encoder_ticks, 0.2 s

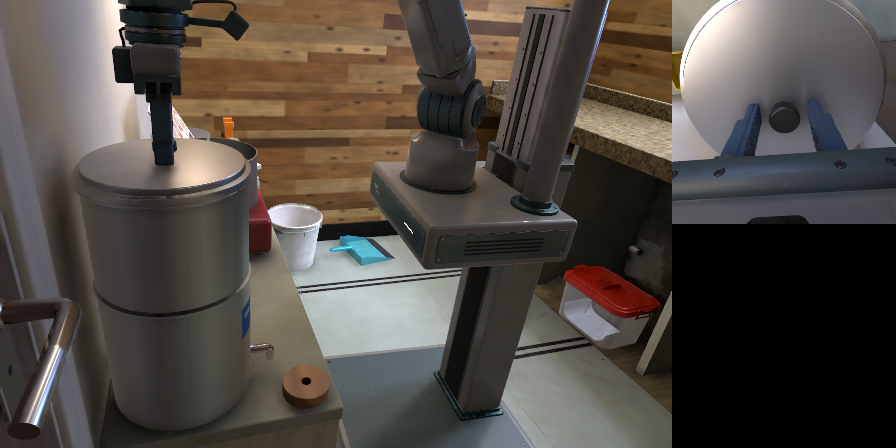R joints -41 36 -20 72 13 73 17, 581 294 1071, 1 1 -100, -6 100 1, 45. Torso joints 518. Camera 518 877 1252, -24 -87 -44, -97 23 7
1579,2459,1819,2867,2193,2878,2247,45,518

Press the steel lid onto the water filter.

1578,2459,1819,2867,2193,2878,2247,69,518
